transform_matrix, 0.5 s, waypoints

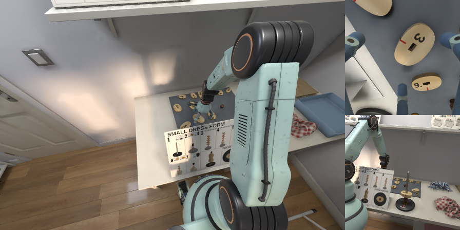R 427 -86 69, -3 3 -100, 64 -76 -4, 112, tips 0 -64 147, 55 32 147, -56 32 147. Base. Camera 42 194 725, 55 -13 -82, -22 -97 0
matrix: 0.765 0.644 -0.029 0.427 0.645 -0.764 0.033 -0.086 -0.001 -0.044 -0.999 0.069; gripper: 0.112; thumb: 0.000 -0.064 0.147; index: 0.055 0.032 0.147; middle: -0.056 0.032 0.147
base: 0.000 0.000 0.000

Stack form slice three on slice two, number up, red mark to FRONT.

matrix: 0.785 0.618 -0.034 0.426 0.619 -0.784 0.052 -0.067 0.005 -0.062 -0.998 0.053; gripper: 0.113
